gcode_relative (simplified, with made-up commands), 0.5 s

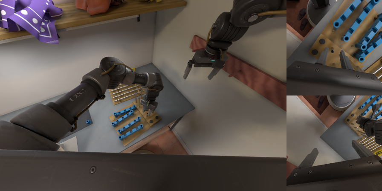R 495 -255 440, 0 0 -100, 0 100 0, 110. L 456 -17 108, -23 13 -97, 49 87 0, 37. Base. Head 1 54. Camera 144 1 776, 57 1 -82, 2 -100 0

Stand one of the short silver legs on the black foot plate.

T2 G91 G1 X-2.1 Y-1.1 Z-4.5 A-0.2 B0.2 C-0.4 S37.3
